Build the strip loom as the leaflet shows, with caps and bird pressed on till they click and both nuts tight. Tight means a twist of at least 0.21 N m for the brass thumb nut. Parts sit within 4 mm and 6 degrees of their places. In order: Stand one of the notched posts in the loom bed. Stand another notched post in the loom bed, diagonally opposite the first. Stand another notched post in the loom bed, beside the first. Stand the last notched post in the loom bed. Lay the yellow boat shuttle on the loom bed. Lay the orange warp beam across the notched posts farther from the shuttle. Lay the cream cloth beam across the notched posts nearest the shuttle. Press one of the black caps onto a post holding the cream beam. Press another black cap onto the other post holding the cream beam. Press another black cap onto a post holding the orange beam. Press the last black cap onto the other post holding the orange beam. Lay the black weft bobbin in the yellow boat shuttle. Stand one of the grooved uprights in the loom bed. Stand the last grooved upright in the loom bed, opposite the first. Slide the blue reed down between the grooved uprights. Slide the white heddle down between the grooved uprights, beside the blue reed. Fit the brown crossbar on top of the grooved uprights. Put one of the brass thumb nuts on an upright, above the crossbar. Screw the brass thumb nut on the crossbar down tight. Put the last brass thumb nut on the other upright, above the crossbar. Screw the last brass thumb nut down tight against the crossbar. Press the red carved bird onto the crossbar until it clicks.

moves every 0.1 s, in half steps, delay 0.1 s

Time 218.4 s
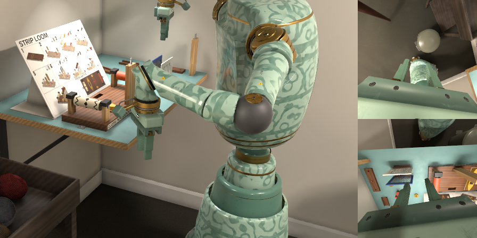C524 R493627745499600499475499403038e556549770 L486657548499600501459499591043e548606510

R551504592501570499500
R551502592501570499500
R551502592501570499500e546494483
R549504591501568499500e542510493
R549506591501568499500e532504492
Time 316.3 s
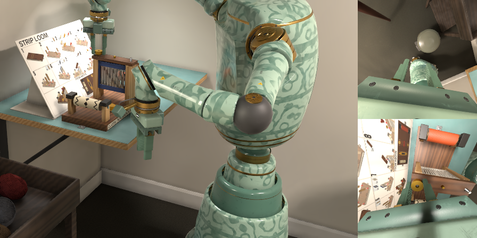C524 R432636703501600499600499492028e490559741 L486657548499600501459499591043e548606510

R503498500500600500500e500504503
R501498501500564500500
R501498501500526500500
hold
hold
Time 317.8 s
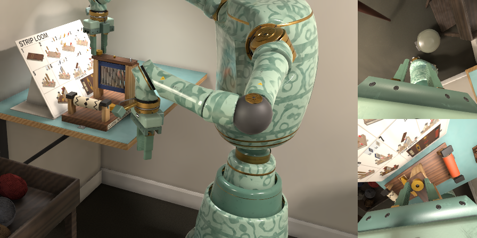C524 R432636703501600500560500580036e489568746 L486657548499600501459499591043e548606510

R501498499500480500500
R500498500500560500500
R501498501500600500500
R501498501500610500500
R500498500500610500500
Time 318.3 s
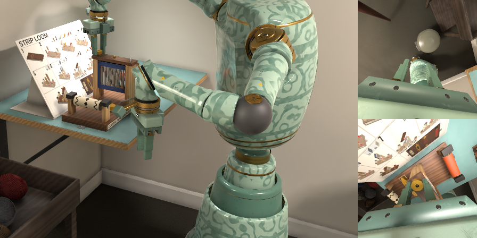C524 R432636703501600499576500565028e489565744 L486657548499600501459499591043e548606510

R500498500500608500500
R501498499501606499500e500476483
R503498500501608499500e500488492
R503498500501610499500e500492494
R501498501501594499510e500500500
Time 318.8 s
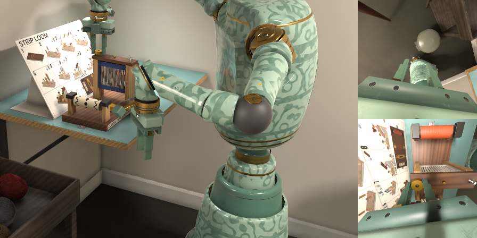C524 R432636703500600499596500473028e490559741 L486657548499600501459499591043e548606510

R503498500501522499509
R503498500500442500500
R501500501500400500500
R500500503500390500500
R500500500500390500500e496532513
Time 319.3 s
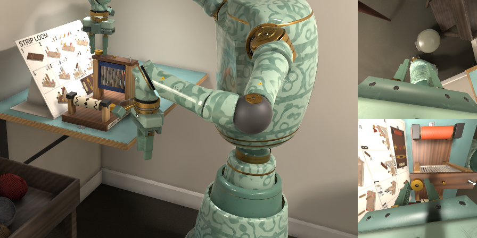C524 R432636703500600500600500494037e489562743 L486657548499600501459499591043e548606510

R500498500500392500500
R501500501500394500500
R501498501500392500500
R503498500500392500500e500506503
R501498499500406500486e500494497
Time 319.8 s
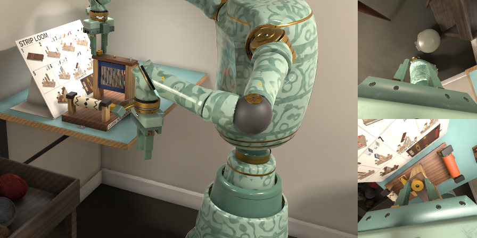C524 R432636703501600500561500580037e489568746 L486657548499600501459499591043e548606510

R501500499500478500500
R500500500500558500500
R500500500500600500500
R500500500500608500500
R501500499500610500500
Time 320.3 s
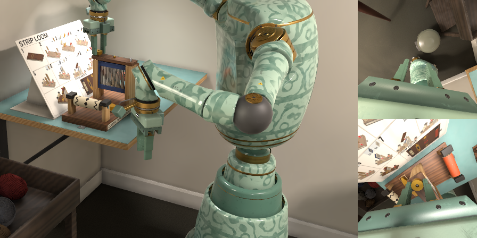C524 R432636703501600500576500565029e489564744 L486657548499600501459499591043e548606510

R503500500500608500500
R501500501500608500500e500480486
R501500501501608499500e500494494
R500500500501608499500e499502499
R503500500500594500510
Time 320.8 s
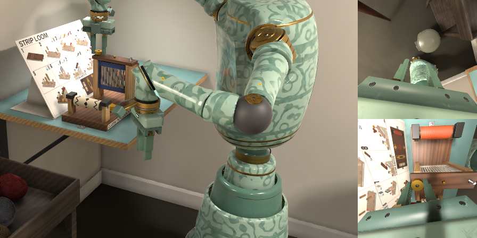C524 R432636703500600500596500473029e490559741 L486657548499600501459499591043e548606510

R503500500499522499508
R501500499499442499500
R500500500500400500500e498530517
R501500501500392500500
R501500501500390500500
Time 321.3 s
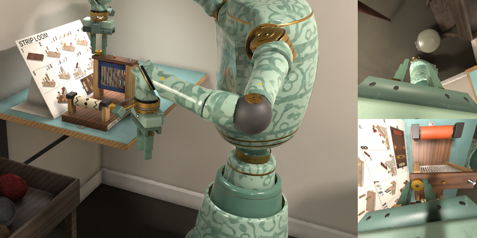C524 R432636703500600500600500492030e489561743 L486657548499600501459499591043e548606510

R500498500500388500500
R500498500500392500500e499528513
R500498500500392500500
R499500501500392500500e500514506
R500498500500406500487e501494499
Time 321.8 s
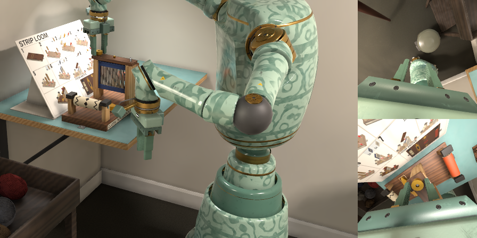C524 R432636703501600500561500579037e489568746 L486657548499600501459499591043e548606510

R503498500500478500500
R501498499500558500500
R501498499500598500500
R501498499500608500500
R503498500500608500500
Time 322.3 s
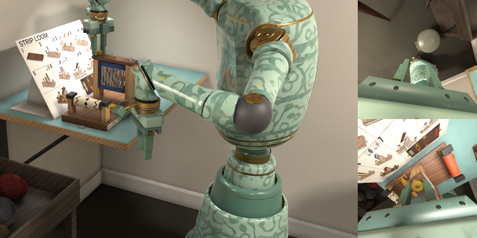C524 R432636703501600500576499566029e489564744 L486657548499600501459499591043e548606510

R501498501500610500500
R501498501500608500500e500484489
R501498501501606499500e500494494
R503498500501608499500e501496499
R501498499500602500500e497504500
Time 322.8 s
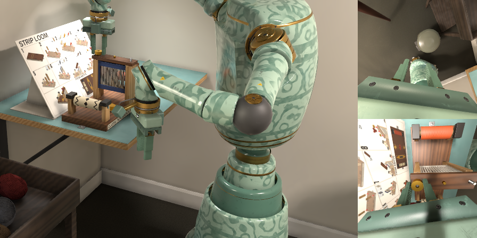C524 R432636703500600500596500473029e490559741 L486657548499600501459499591043e548606510

R501498499500564500500
R501498501499526499500
hold
hold
R501498499500452500510
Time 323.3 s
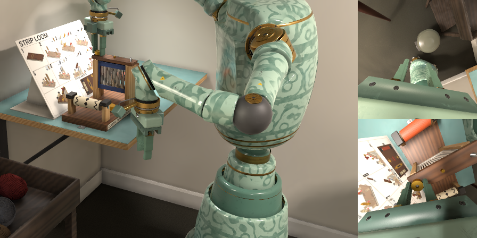C524 R432636703500600500579500438029e490559741 L486657548499600501459499591043e548606510

R501498499500406500508
R503498500500388500500e498536520
R501498501500386500500
R500500503500386500500
R500500500500384500500
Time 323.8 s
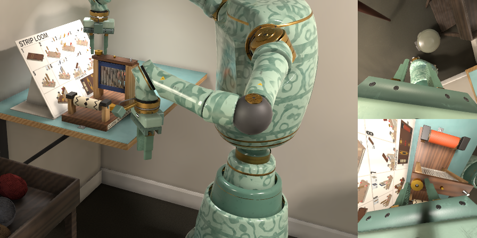C524 R432636703500600500598500518037e489565745 L486657548499600501459499591043e548606510

R501500499500384500500
R500498500500398500486e500506503
R500498500500478500500
R501500499500564500500
R503500500500606500500
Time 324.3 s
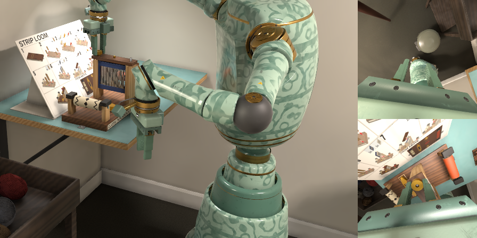C524 R432636703501600500570500571028e489567745 L486657548499600501459499591043e548606510

R503500500500616500500e501478490
R500500500500618500500
R501500499500614500500
R501498501500458500500
R501498501500410500500
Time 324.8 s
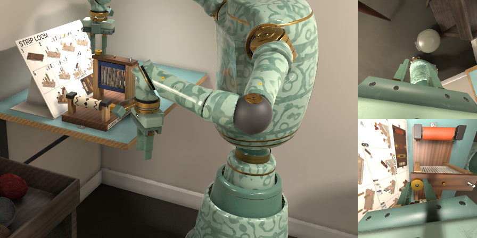C524 R432636702500600500599500487029e489561742 L486657548499600501459499591043e548606510

hold
hold
hold
hold
R500498500500506500490
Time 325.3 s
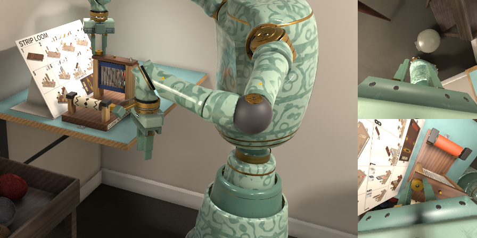C524 R432636703500600500596500527028e489563744 L486657548499600501459499591043e548606510

R500498500500512500500
R500498500500516500500
R500498500500500500500
hold
R503498500500496500500
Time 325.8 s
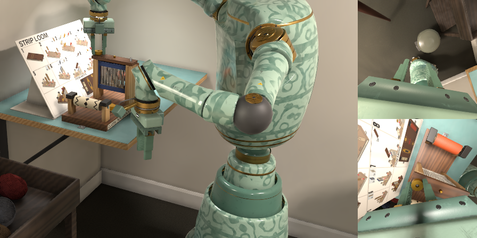C524 R432636703501600500597499524028e489563743 L486657548499600501459499591043e548606510

hold
hold
R500498500500498500512
hold
R503500500500500500500
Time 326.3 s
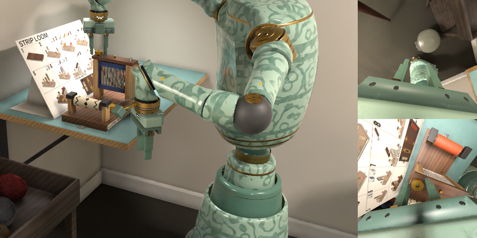C524 R432636703500600500597500525040e489563743 L486657548499600501459499591043e548606510

R503500500
hold
hold
R503466506500502500500
R509438517500506500500
R524450547500518500500
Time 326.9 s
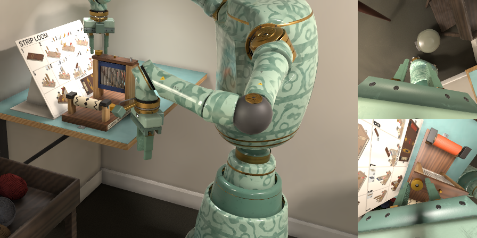C524 R432634703501600500597499524040e490562744 L486657548499600501459499591043e548606510

R542488578500530500503
R546520594500536500500
R548538592500536500504e559532572
R548548592500536500500e557544568
R549550591501536499500e558546561
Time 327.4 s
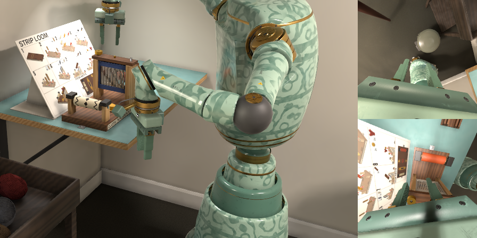C524 R441632722500600500600500499045e503562758 L486657548499600501459499591043e548606510

R548550592501536499500
R546550591500536500504
R545550589500536500500
R548550589501536499500
R546550591501534499500
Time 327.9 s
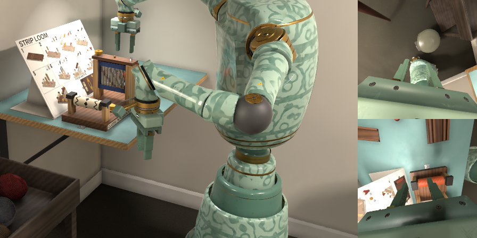C524 R454645746500600499594500466049e520576773 L486657548499600501459499591043e548606510

R546550591500534500500
R546550591500536500500
R546550594501536499500e558570508
R546550594503536500500e555558503
R545548592503536500500
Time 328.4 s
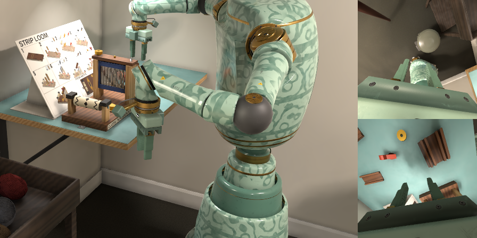C524 R466659770500600499579499438049e538597779 L486657548499600501459499591043e548606510

R546548594503536500500
R543546588501532499500
R537538574501528499500
R527526556501522501500
R515512531
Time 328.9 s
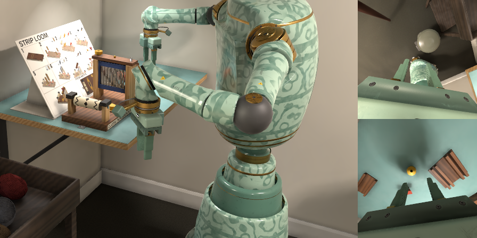C524 R478671792501600499557499418049e548607778 L486657548499600501459499591043e548606510

hold
R500500503501500499500
hold
hold
hold
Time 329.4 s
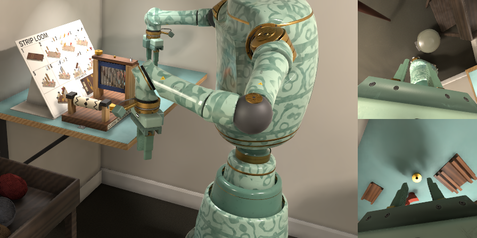C524 R480673796501600500553499415049e549608777 L486657548499600501459499591043e548606510

hold
R499498499
hold
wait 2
R500522503
R500542503
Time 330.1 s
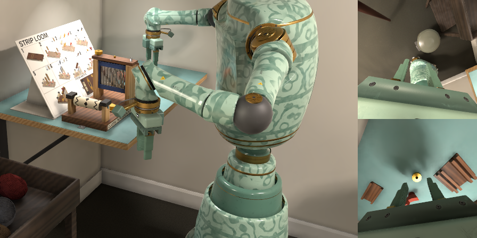C524 R479673796501600500553500415049e549608777 L486657548499600501459499591043e548606510

R501550501
R500544500500502503500
R500530500
R501514499
R500504500
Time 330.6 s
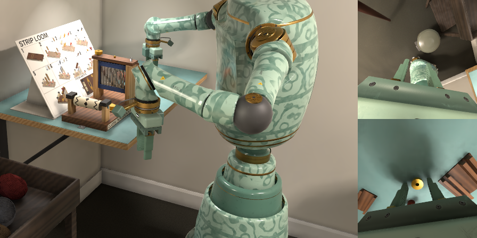C524 R479684796500600500552500415049e547611777 L486657548499600501459499591043e548606510

hold
hold
R501500499500500500460
R501500499500500500460
R503500500500500500468
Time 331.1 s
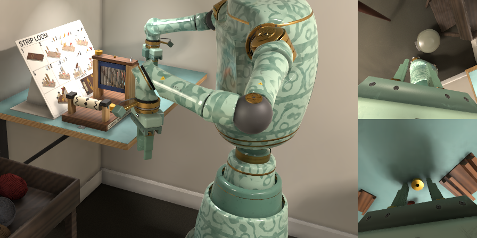C524 R479684796500600500552500415032e547611777 L486657548499600501459499591043e548606510

hold
hold
R500500500
hold
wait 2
R498468487500494500500
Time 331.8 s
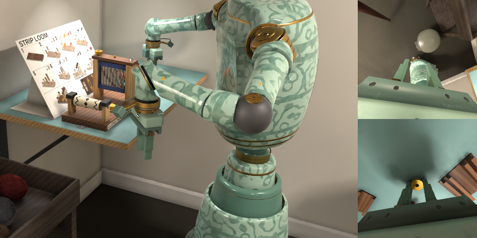C524 R480684796500600500552500415028e547611777 L486657548499600501459499591043e548606510

R496436472500486500500
R493426444500472500500
R488434417500462500500
R485440403501454499500
R485442397499452499500
